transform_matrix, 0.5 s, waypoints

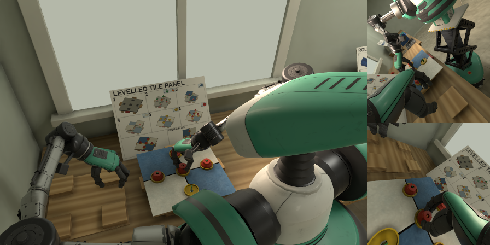R 440 5 84, 0 1 -100, 94 35 0, 22, tips 17 28 124, 24 64 125, 7 67 125, -10 42 56, -22 41 51. L 443 271 155, 1 1 -100, 44 90 1, 42, tips 15 -18 124, 24 -75 126, 6 -75 125, -10 -40 66, -21 -39 60. Base. Camera -136 375 798, 67 -44 -60, -55 -84 0
right matrix: -0.347 0.938 -0.005 0.440 0.938 0.347 0.009 0.005 0.010 -0.001 -1.000 0.084; gripper: 0.022; thumb: 0.017 0.028 0.124; index: 0.024 0.064 0.125; middle: 0.007 0.067 0.125; ring: -0.010 0.042 0.056; little: -0.022 0.041 0.051
left matrix: -0.897 0.441 0.011 0.443 0.442 0.897 0.006 0.271 -0.007 0.011 -1.000 0.155; gripper: 0.042; thumb: 0.015 -0.018 0.124; index: 0.024 -0.075 0.126; middle: 0.006 -0.075 0.125; ring: -0.010 -0.040 0.066; little: -0.021 -0.039 0.060
base: 0.000 0.000 0.000

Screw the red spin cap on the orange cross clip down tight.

right matrix: 0.658 0.753 0.002 0.441 0.753 -0.658 0.005 0.004 0.005 -0.002 -1.000 0.083; gripper: 0.008; thumb: 0.015 0.045 0.119; index: 0.022 0.056 0.123; middle: 0.006 0.059 0.123; ring: -0.011 0.042 0.056; little: -0.022 0.042 0.050
left matrix: -0.897 0.443 0.001 0.444 0.443 0.897 0.005 0.271 0.001 0.005 -1.000 0.154; gripper: 0.041; thumb: 0.014 -0.018 0.124; ring: -0.010 -0.041 0.066
base: 0.000 0.000 0.001
